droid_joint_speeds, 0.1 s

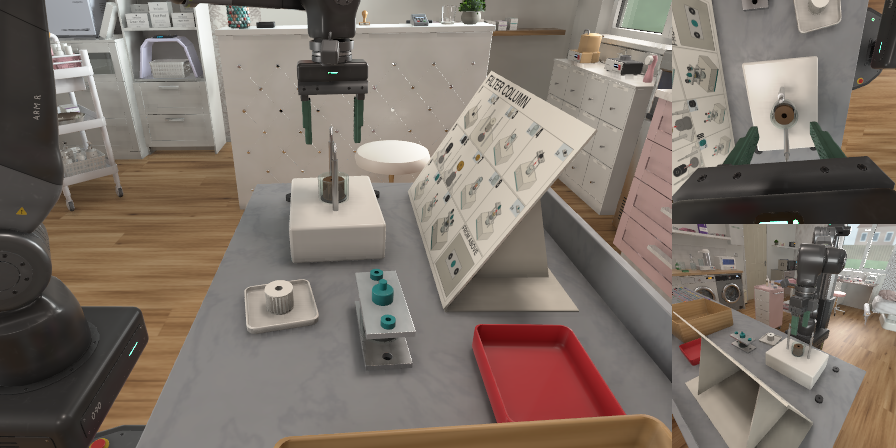R joints -34 28 67 0 86 -62, 521 226 191, 0 -1 -100, -100 -9 1, 72. Torso joints 360. Base. Camera 547 -519 413, -3 88 -47, 100 2 -2

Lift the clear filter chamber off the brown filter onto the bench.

[0.01, 0.05, 0.21, 0.00, -0.27, -0.01, 0.35, 0.000, 0.000, 0.000, 0.00]
